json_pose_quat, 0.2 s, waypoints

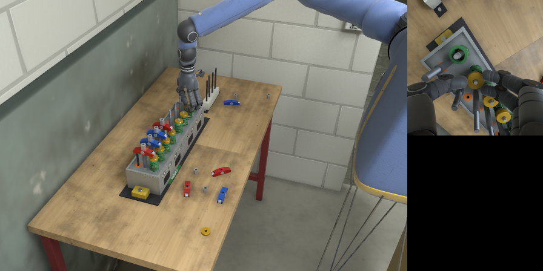R 880 -297 149, 0 0 -100, -81 59 0, 24, tips 0 -25 158, 15 21 160, -15 21 160. Base. Camera 251 1156 1162, 29 -75 -60, -93 -36 0
{"arm": {"position": [0.880, -0.297, 0.149], "rotation": [0.000, 0.455, -0.890, -0.003], "gripper": 0.024, "thumb": [0.000, -0.025, 0.158], "index": [0.015, 0.021, 0.160], "middle": [-0.015, 0.021, 0.160]}, "base": [0.000, 0.000, 0.000]}

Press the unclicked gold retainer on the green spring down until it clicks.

{"arm": {"position": [0.880, -0.297, 0.148], "gripper": 0.008, "thumb": [0.000, -0.005, 0.148], "index": [0.015, 0.006, 0.152], "middle": [-0.015, 0.006, 0.152]}}
